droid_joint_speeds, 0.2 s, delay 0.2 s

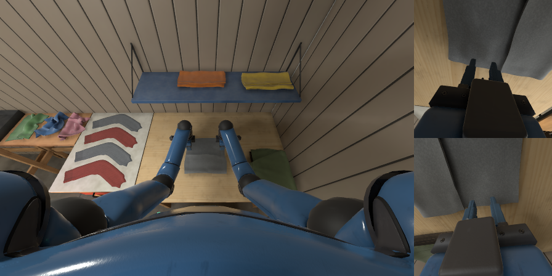R joints -14 19 75 0 -92 -76, 547 -100 42, 3 0 -100, 100 1 3, 33. L joints -12 19 75 0 -93 -78, 546 119 41, 3 0 -100, -100 0 -3, 33. Torso joints 727. Base. Head 0 58. Camera 99 0 858, 53 0 -85, 0 -100 0

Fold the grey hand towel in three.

[0.06, 0.30, -0.37, 0.00, 0.11, -0.06, 0.64, 0.01, 0.30, -0.37, -0.01, 0.10, -0.01, 0.65, 0.000, 0.000, 0.000, 0.00, 0.00, 0.00]
